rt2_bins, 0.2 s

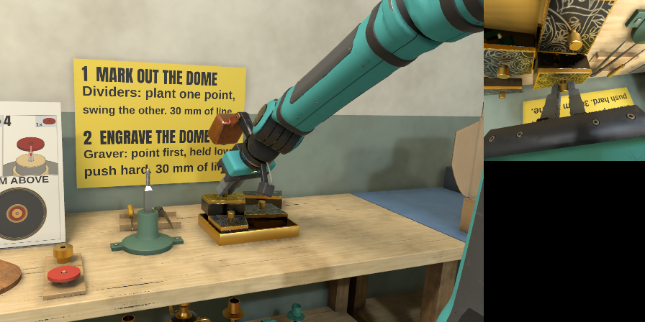R 658 -6 90, 70 13 -71, -18 98 0, 15. Camera -186 429 338, 86 -48 -19, -48 -88 5

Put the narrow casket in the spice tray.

0 128 128 124 128 128 128 255
